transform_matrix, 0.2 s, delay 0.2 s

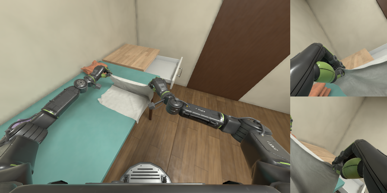R 565 -34 952, 69 35 -64, 63 16 76, 0, tips 16 43 124, 23 52 126, 3 48 126, -12 47 122, -28 90 109. L 700 259 948, 67 -37 -65, -63 19 -75, 0, tips 14 -40 125, 22 -49 125, 4 -48 126, -12 -47 122, -28 -49 110. Base. Head 0 48. Camera 101 2 1362, 67 0 -74, 0 -100 0
right matrix: -0.366 0.630 0.685 0.565 0.924 0.160 0.347 -0.034 0.109 0.760 -0.641 0.952; gripper: 0.000; thumb: 0.016 0.043 0.124; index: 0.023 0.052 0.126; middle: 0.003 0.048 0.126; ring: -0.012 0.047 0.122; little: -0.028 0.090 0.109
left matrix: -0.398 -0.630 0.667 0.700 -0.911 0.186 -0.369 0.259 0.108 -0.754 -0.648 0.948; gripper: 0.000; thumb: 0.014 -0.040 0.125; index: 0.022 -0.049 0.125; middle: 0.004 -0.048 0.126; ring: -0.012 -0.047 0.122; little: -0.028 -0.049 0.110
base: 0.000 0.000 0.000
head: 0.001 0.837

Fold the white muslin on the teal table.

right matrix: -0.363 0.650 0.667 0.517 0.925 0.167 0.340 -0.014 0.110 0.741 -0.662 0.949; gripper: 0.001; thumb: 0.017 0.060 0.117; index: 0.020 0.040 0.121; middle: 0.005 0.043 0.123
left matrix: -0.432 -0.641 0.635 0.655 -0.895 0.216 -0.390 0.277 0.113 -0.737 -0.667 0.945; gripper: 0.001; thumb: 0.016 -0.060 0.117; index: 0.020 -0.037 0.121; middle: 0.005 -0.042 0.123; little: -0.028 -0.050 0.110
